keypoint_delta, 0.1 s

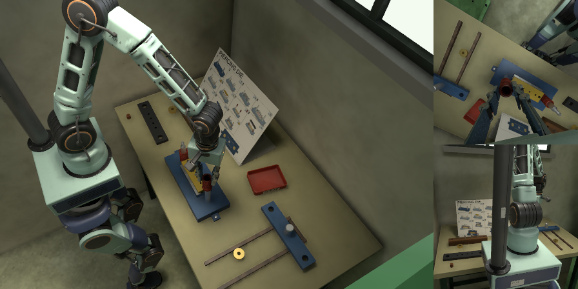R -15 910 550, 0 100 -1, -96 0 29, 32. Base. Camera 1099, 1 80 60, 100 -2 0

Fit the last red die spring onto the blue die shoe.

R500531499470500510532500491
